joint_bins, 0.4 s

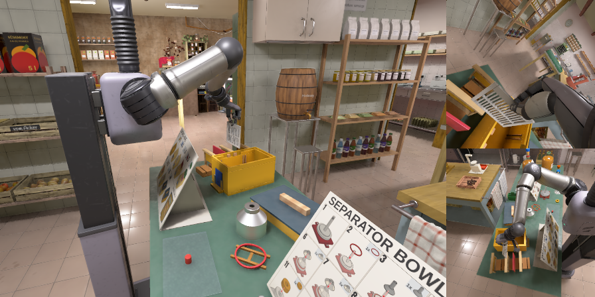R joints 119 2 63 99 -107 -64 101, 482 138 252, 5 0 -100, 100 5 5, 0, tips 13 33 104, 14 46 105, 5 37 55, -8 35 49. Torso joints 829. Base. Camera 3 -819 517, 38 86 -34, 91 -41 -1

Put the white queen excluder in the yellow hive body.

150 172 118 206 109 117 165 0 128 128 128 128 128 128 128 128 128 128 128 128 128 128 128 128
